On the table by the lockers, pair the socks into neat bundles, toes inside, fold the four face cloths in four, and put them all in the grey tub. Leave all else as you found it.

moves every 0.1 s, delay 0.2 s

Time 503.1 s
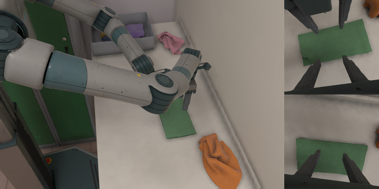C547 R543740460497600499515500401069e506646389 L517741459528596507512504401067e454669526

L500501499
L500499500499499500500
hold
hold
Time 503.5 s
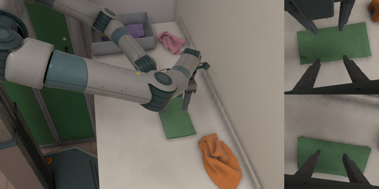C547 R543742462496600499519500402069e506647392 L518742458526596506519500402070e454669525

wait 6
L499498500
hold
hold
R498506500 L501506500
R498514500 L503514500
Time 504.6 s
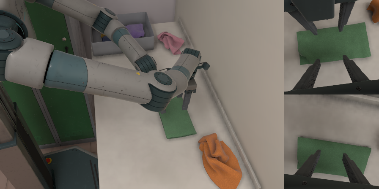C547 R543742462496600499519500402069e506647392 L518742458527596505519500402070e453669525

R498524500 L505523501
R499529500e492513516 L506527501
R499527500 L506525501
R499521500 L504520501
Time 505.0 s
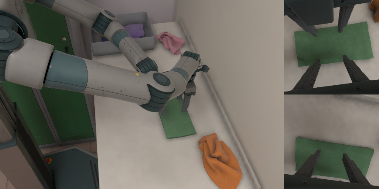C547 R543747462496600499519500402069e504649393 L520747458526596505519500402070e453671523

L502511501
R498505499
hold
hold
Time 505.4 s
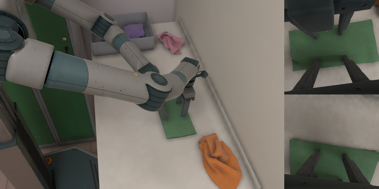C547 R543754462496600499519500402069e503652397 L521753458526596505519500402070e452673520

hold
R499499500
hold
R499500500 L499500500
R499501500 L500502500
R499502500 L500503500
R499501500500500500492 L500503500500500500490
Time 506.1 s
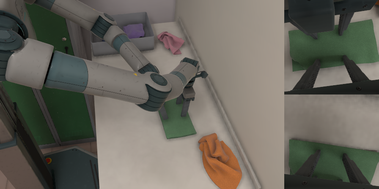C547 R543754462496600499519500402069e502652397 L521753458527596505519500402070e452673520

R499501500
R498501500
R498502500
L500501501
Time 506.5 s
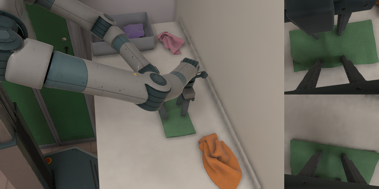C547 R543755462496600499519500402061e502653397 L522754458527596505519500402060e452673520

hold
R498502500 L500502501
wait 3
R498503500
hold
R498502500
hold
L500503501
hold
L499502501
hold
hold
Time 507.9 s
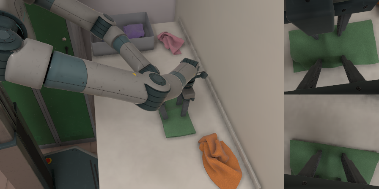C547 R543755462497600499519500402061e502653397 L522755458527596505519500402060e452673520

R498503500
hold
R498502500 L499503501
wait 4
L499502501
R498503500
hold
R498502500
L499503501
hold
hold
hold
R498503500
hold
hold
R498502500
hold
hold
L499502501
R498503500
hold
R498502500 L499503501
hold
hold
hold
R498503500
hold
L499502501
R498502500500500500490 L499502501500500500490
L499503501
hold
hold
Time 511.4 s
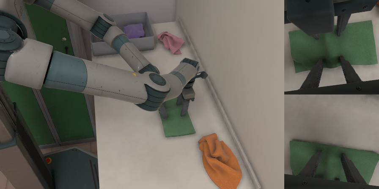C547 R543755462497600499519500402051e502653397 L522754458527596505519500402050e452673520

R499503500500500500490 L499503501500500500490
hold
R498502500500500500490 L499502501500500500492
hold
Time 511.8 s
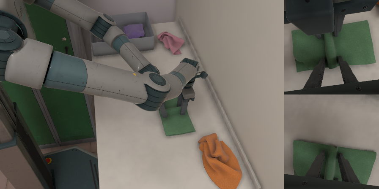C547 R543755462497600499519500402041e502653397 L522755458527596505519500402040e452673520

L499503501500500500497
hold
R498503500500500500490 L499503501500500500492
hold
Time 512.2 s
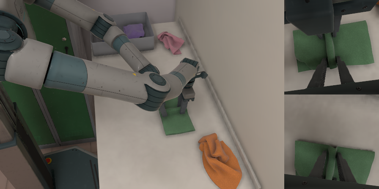C547 R543755462497600499519500402032e502653397 L522755458527596505519500402030e452673520

R498502500500500500490 L499503501501499500490
hold
R498502500500500500492 L498503501500500500492
R498503500500500500492 L499503501500500500492
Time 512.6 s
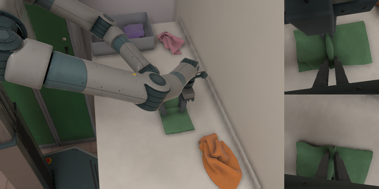C547 R543755462497600499519500402016e502653397 L522755458527596505519500402016e452673520

R498502500500500500493 L498503502500500500493
R498502500500500500493 L498503502500500500493
R498502500500500500494 L498503502500500500494
hold
hold
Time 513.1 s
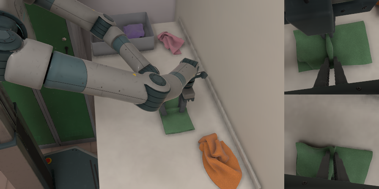C547 R543755462497600499519500402013e502653397 L522755458527596505519500402013e452673520

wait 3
R498494500 L498495502
R499484500500499501500 L498485502501499501500
R499470500 L499471502
R499457500500500501500 L499458501
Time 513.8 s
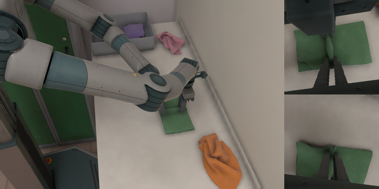C547 R543754462497600499519500402012e503652396 L522753458527596505519500402013e452673520

R499447498501503500500 L499449502501503500500e513478512
R500442497502507500500 L499444503503507500500
R501443495504513501500 L499444505505513501500
R502448494505517501500 L500448506506517501500
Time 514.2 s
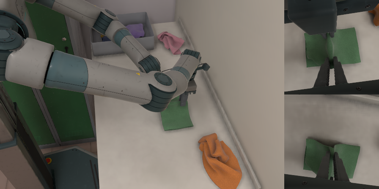C547 R543741462497600500518501402012e505647392 L522741459527596506518501402012e454670523

R502458494507519501500e507483472 L501458507507519501500
R502467494508519501500 L502467507507520501500
R503475494509519500500 L503475508508519500500
R504478493509519499500 L505479508509519500500
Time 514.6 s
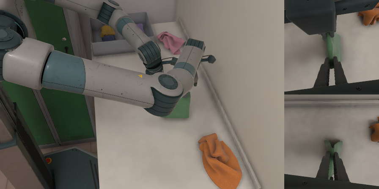C547 R544724460497600508496508400012e509639379 L523723461528596507496509400013e460658529

R504481493510520499500 L506482508510520499500
R505483493511520498500 L507483508511520498500e511477504
R505485493511520497500 L508485509511520497500
R505487493511520496500 L509487509511520496500
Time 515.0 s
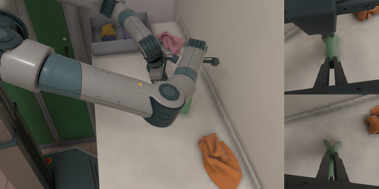C547 R546717457502598519474519405012e508638368 L525717463531594511474520405013e463651530

R504490494511521495500 L510489509511520496500
R503492495511521495500 L509491509511521495500
R502493497511520495500 L510493509510520495500
R502495497510520495495 L509496510509520495500
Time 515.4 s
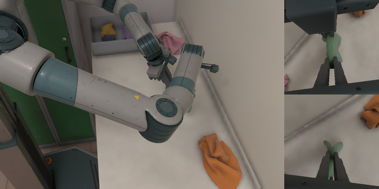C547 R547714455511595529457531415010e506639360 L529714465538591514457531415013e465647532

R501497498509520494495 L509498509509520495500
R500499499508520494500 L509498509508520494500
R500499500507520493500 L509499509507520494500
R499499500507520493500 L509499509507520493500e496490517
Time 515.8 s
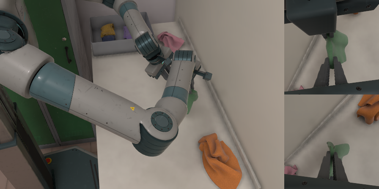C547 R548713454525591535441542431009e502642352 L532713468547587514441543431012e466643535

R499499500507520492500 L510499509506520492500
R499499500506520491500 L510499509506520492500
R499499500506520491500 L510499509506520491500
R499498500506520490500 L511499509505520491500
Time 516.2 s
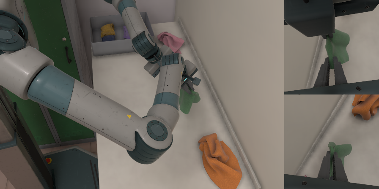C547 R548713454539585534432552449009e499648349 L536713471557582509432553449012e465640540

R499498500505519491500e492521510 L510499508504519491494
R499498500504517491500 L509499508504517492494
R499498500503514493500 L507499506503514493495
R499499500502511494500 L505499505502510495500
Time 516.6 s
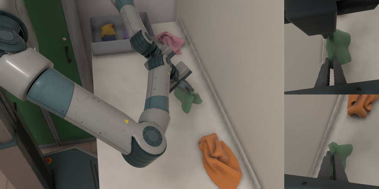C547 R548713454555579529428562468009e495655351 L540713473565576499428562468010e462638547

L502499503501506497500
R500499499501504498500
hold
hold
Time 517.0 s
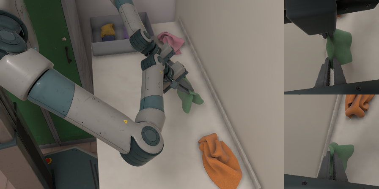C547 R548713454562575524429566477009e494660354 L542713474569572493428566478010e460637551

hold
R499499500
hold
hold
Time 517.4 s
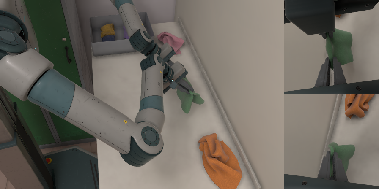C547 R548713454562574523429567478009e494660354 L542713474569572493429567478010e460637551

hold
hold
hold
hold
